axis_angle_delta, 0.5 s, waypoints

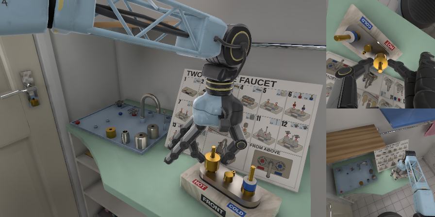R 663 -234 927, -1 -1 -100, -48 88 -1, 34, tips 0 -30 176, 30 111 168, 0 28 178, -30 111 168. Camera 249 -393 1250, 72 56 -40, 61 -79 -1

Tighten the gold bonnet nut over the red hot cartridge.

position: 0.0 0.0 0.0; rotation: 0.00 0.00 -1.00 49.4; gripper: 2.0; thumb: 0.0 0.9 -0.2; index: 0.0 -0.2 0.2; middle: 0.0 -1.3 -0.4; ring: 0.0 -1.2 0.7
